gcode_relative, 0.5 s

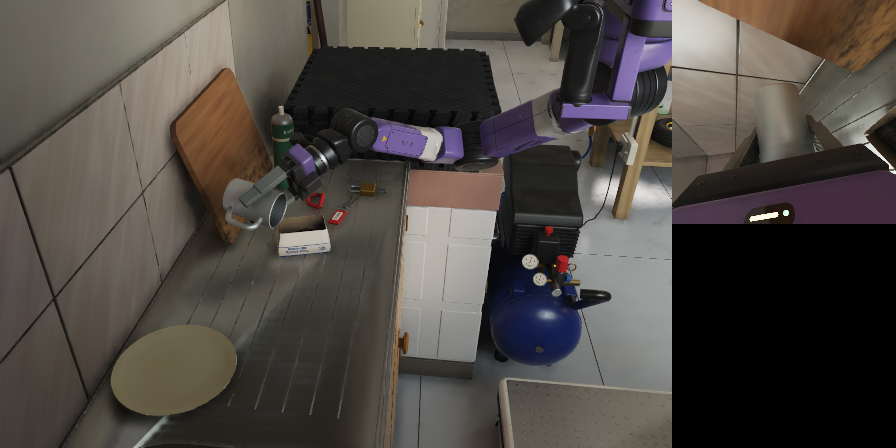R 962 130 951, 67 64 -38, -3 -50 -87, 70. Camera 651 1093 1550, 13 -83 -54, -99 -14 -2

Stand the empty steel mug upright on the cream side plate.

G91 G1 X17.4 Y80.8 Z7.1 A15.9 B23.5 C-5.5 S60.0
